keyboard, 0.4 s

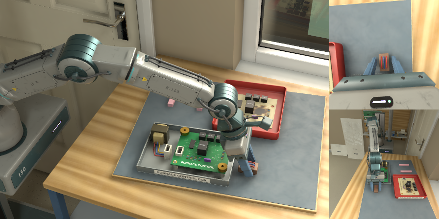R 167 1085 976, 32 94 -9, -24 -1 -97, 43. Base. Camera 1122, -3 67 74, 100 5 0

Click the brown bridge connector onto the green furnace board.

> f1 x40
